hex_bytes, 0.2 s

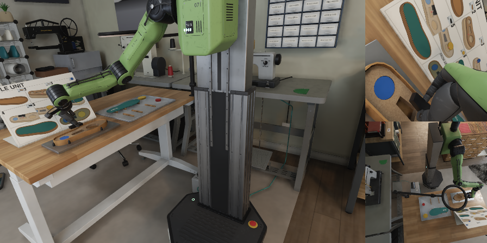R -539 389 995, 28 88 38, -77 -3 64, 9, tips 15 30 125, 15 63 126, 7 45 64, -10 42 57. Base. Camera 464, -2 38 92, 100 7 0

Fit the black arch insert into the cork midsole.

85B7EE8CA8138507E5FFF800800800800800800800800800800800800800800800
